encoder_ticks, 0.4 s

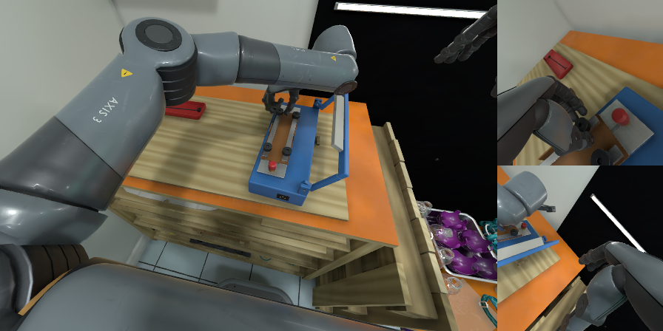R joints 47 92 -10 118 95 -85 28, 523 -303 320, 0 0 -100, 97 26 0, 96, tips 17 -13 122, 29 106 123, 6 107 125, -18 107 121. L joints 101 21 -93 70 85 -105 140, 639 15 112, 0 -1 -100, -25 -97 1, 28, tips 17 -24 124, 25 -69 125, 6 -68 125, -13 -40 66. Torso joints 595. Base. Camera 124 14 481, 59 12 -80, 19 -98 0
2578,3093,1940,3385,3133,1085,2364,96,17,-13,122,29,106,123,6,107,125,-18,107,121,3201,2290,996,2839,3018,850,3642,28,17,-24,124,25,-69,125,6,-68,125,-13,-40,66,595,0,0,2048

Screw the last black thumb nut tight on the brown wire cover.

2575,3094,1942,3385,3134,1087,2363,96,17,-13,122,29,106,124,6,107,125,-18,107,121,3210,2254,984,2778,3056,828,3676,28,17,-24,124,25,-69,125,6,-68,125,-13,-40,66,595,0,0,2048
